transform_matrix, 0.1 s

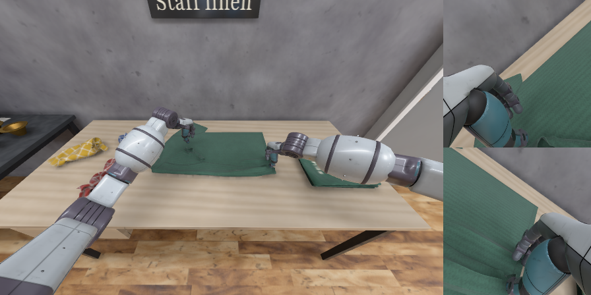R 741 -267 840, 0 0 -100, 100 0 0, 33, tips 22 32 153, 30 85 155, 6 85 154. L 885 194 891, 6 -2 -100, -96 26 -7, 30, tips 21 -33 154, 30 -83 155, 6 -83 154. Base. Head 0 43. Camera 197 0 1452, 73 0 -68, 0 -100 0
right matrix: -0.002 1.000 -0.003 0.741 1.000 0.002 0.000 -0.267 0.000 -0.003 -1.000 0.840; gripper: 0.033; thumb: 0.022 0.032 0.153; index: 0.030 0.085 0.155; middle: 0.006 0.085 0.154
left matrix: -0.258 -0.964 0.065 0.885 -0.966 0.257 -0.019 0.194 0.002 -0.068 -0.998 0.891; gripper: 0.030; thumb: 0.021 -0.033 0.154; index: 0.030 -0.083 0.155; middle: 0.006 -0.083 0.154
base: 0.000 0.000 0.000
head: 0.000 0.750

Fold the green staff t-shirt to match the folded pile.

right matrix: -0.001 1.000 -0.003 0.743 1.000 0.001 0.000 -0.267 0.000 -0.003 -1.000 0.851; gripper: 0.030; thumb: 0.021 0.032 0.153; index: 0.030 0.083 0.154; middle: 0.006 0.084 0.155
left thumb: 0.022 -0.032 0.154; middle: 0.006 -0.083 0.155
head: 0.000 0.749
